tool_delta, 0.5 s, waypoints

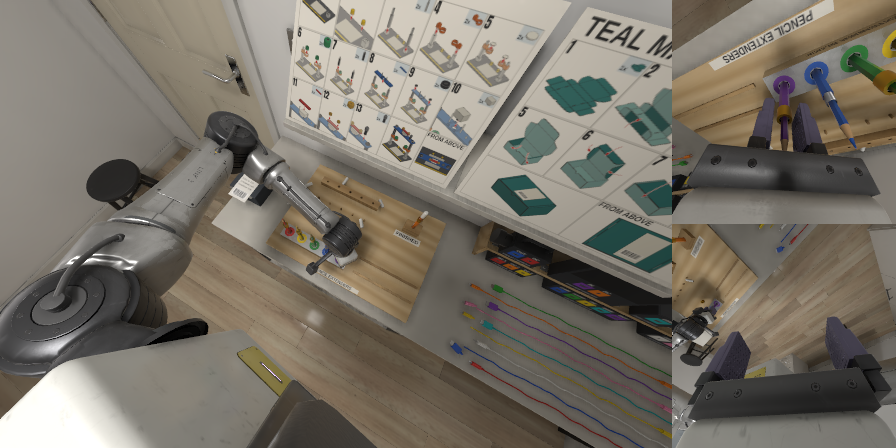R 348 218 -143, 0 100 0, 50 0 -87, 94. L 15 688 166, 0 100 0, -46 0 89, 25. Base. Head 37 69. Camera 814, 0 93 36, 100 0 0

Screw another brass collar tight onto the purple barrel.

R500500500 L500500500500500363500 B500500500
